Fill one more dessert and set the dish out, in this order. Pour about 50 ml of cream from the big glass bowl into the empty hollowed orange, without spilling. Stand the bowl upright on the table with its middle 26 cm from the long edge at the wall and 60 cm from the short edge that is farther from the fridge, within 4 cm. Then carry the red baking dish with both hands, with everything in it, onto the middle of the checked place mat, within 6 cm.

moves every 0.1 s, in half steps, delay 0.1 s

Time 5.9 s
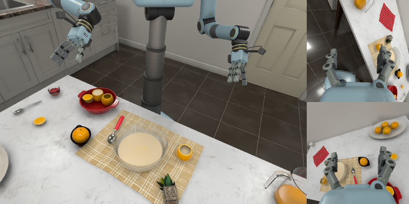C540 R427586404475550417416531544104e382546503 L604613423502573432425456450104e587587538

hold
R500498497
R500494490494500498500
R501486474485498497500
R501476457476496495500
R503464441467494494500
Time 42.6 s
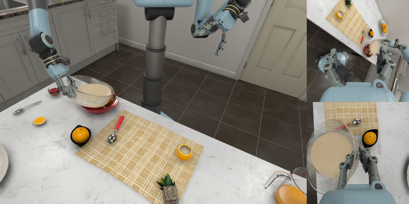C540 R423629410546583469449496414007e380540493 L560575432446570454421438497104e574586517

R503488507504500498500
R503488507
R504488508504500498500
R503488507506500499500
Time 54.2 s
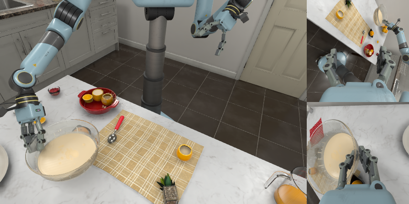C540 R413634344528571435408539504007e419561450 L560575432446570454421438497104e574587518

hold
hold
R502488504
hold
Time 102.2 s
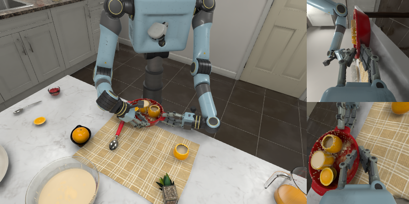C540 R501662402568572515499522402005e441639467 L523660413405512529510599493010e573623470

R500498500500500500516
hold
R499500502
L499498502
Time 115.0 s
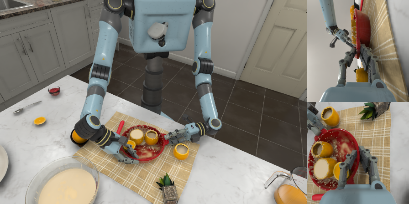C540 R491663354569572491465522409006e446621438 L523660379405511471511599501010e574620468

hold
hold
hold
hold
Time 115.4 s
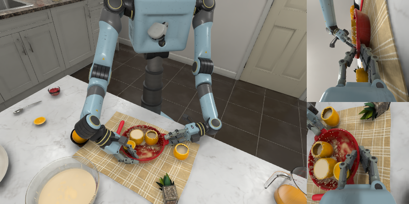C540 R491663354569572491465522409006e446621438 L523660379405511471511599501010e574620468

hold
hold
hold
hold
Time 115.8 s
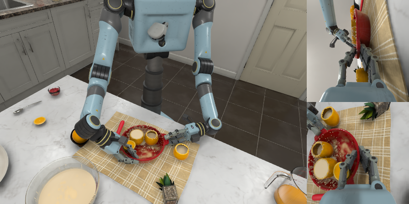C540 R491663354569572491465522409006e446621438 L523660379405511471511599501010e574620468

hold
hold
hold
hold
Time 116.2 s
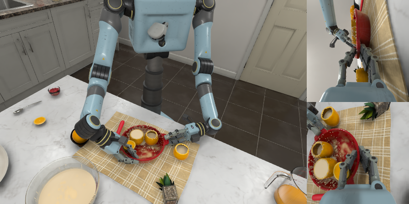C540 R491663354569572491465522409006e446621438 L523660379405511471511599501010e574620468

hold
hold
hold
hold
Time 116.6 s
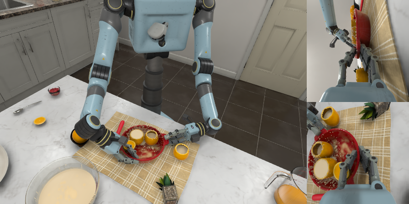C540 R491663354569572491465522409006e446621438 L523660379405511471511599501010e574620468

hold
hold
hold
hold
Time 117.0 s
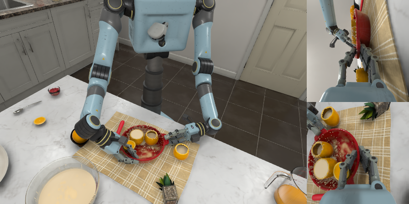C540 R491663354569572491465522409006e446621438 L523660379405511471511599501010e574620468

hold
hold
hold
hold
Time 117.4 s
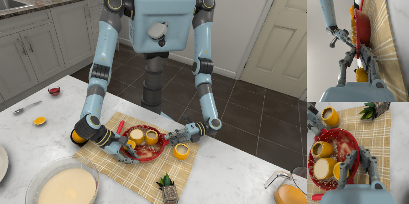C540 R491663354569572491465522409006e446621438 L523660379405511471511599501010e574620468

hold
R499494502502504497500
R499496502 L502500501504498498500
R499498502503504495500
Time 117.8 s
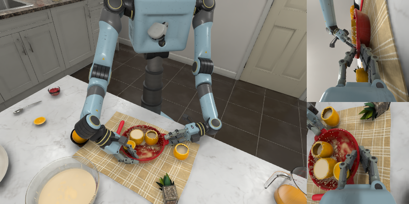C540 R491663354569572491465522409006e446621438 L523660379405511471511599501010e574620468

L499500502505498496500
R497496500503504495500
R499496502 L500500503504498498500
hold
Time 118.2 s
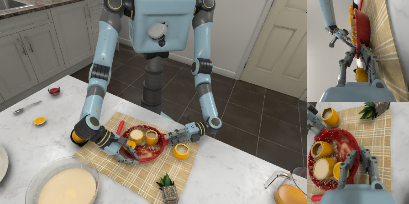C540 R491664354570571491465524409006e446621438 L523660379405513471513599502010e573621469

R500494500504502498500 L502500501
hold
hold
hold
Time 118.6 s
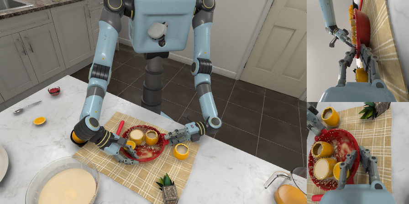C540 R491664354570570492465525410006e446621437 L523660379405513471513599503010e573621469

R499494502
R500498500501504498514 L502500501503500500513
hold
L500498500
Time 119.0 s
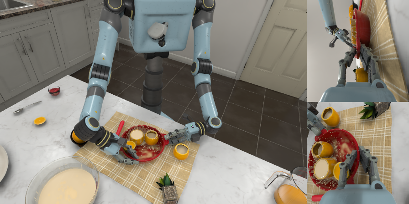C540 R491664354570570491465524410006e446621437 L523660379405514471513599503013e573621469

hold
R498500503 L502498501
R493486503 L513498506
R487468501 L527494514
